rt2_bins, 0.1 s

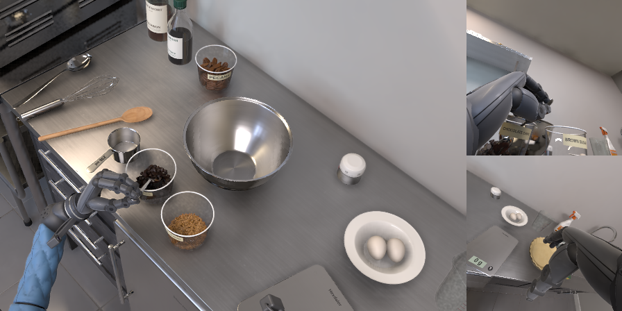R 519 6 1207, 0 0 -100, 100 0 0, 96, tips 17 -13 122, 29 106 124, 6 107 125, -18 107 121. L 383 512 1025, 76 -64 10, -20 -38 -90, 0, tips 17 -40 122, 24 -54 124, 6 -51 124, -14 -43 56. Camera 219 -103 1967, 34 52 -78, 88 -46 8

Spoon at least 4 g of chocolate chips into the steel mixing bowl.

0 128 128 128 128 128 128 0 128 128 128 128 128 128 128 128 128 128 128 128 126 126 127 135 121 128 255 128 128 128 128 128 128 128 128 128 128 128 128
